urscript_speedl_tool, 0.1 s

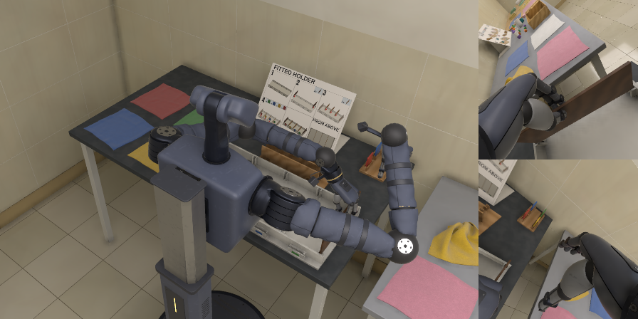R 511 1017 1147, 0 100 0, 59 0 81, 96, tips 15 -12 123, 21 106 124, 4 106 125, -13 107 122, -28 104 102. L 390 1219 1109, 3 100 -4, -79 5 61, 0, tips 15 -39 124, 23 -54 126, 6 -54 125, -10 -43 56, -22 -42 51. Base. Camera 1336, 2 66 75, 100 -2 0

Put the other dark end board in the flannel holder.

speedl(in_tool([0.000, 0.000, 0.000, 0.00, 0.00, 0.00]), a=5) # right
rq_move(0) # right
set_thumb([0.000, 0.000, 0.000]) # right
set_index([0.000, 0.000, 0.000]) # right
set_middle([0.000, 0.000, 0.000]) # right
set_ring([0.000, 0.000, 0.000]) # right
set_little([0.000, 0.000, 0.000]) # right
speedl(in_tool([-0.004, -0.004, 0.043, 0.00, 0.00, 0.00]), a=5) # left
rq_move(255) # left
set_thumb([0.000, 0.000, 0.000]) # left
set_index([0.000, 0.000, 0.000]) # left
set_middle([0.000, 0.000, 0.000]) # left
set_ring([0.000, 0.000, 0.000]) # left
set_little([0.000, 0.000, 0.000]) # left
set_base([0.000, 0.000, 0.00])
